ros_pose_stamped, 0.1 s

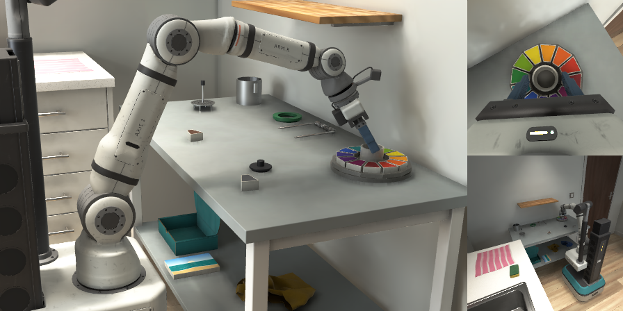R 691 -82 70, 48 -22 -85, -42 -91 0, 68. Base. Camera -192 -1280 498, 38 87 -31, 92 -40 1
pose: {position: {x: 0.6906, y: -0.0817, z: 0.0700}, orientation: {x: 0.938, y: -0.209, z: 0.269, w: 0.058}}
gripper: {position: 0.0677}
base: {forward: 0.0000, left: 0.0000, turn_left: 0.000}

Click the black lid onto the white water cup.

pose: {position: {x: 0.6715, y: -0.0732, z: 0.0829}, orientation: {x: 0.942, y: -0.214, z: 0.252, w: 0.054}}
base: {forward: -0.0002, left: 0.0000, turn_left: 0.000}
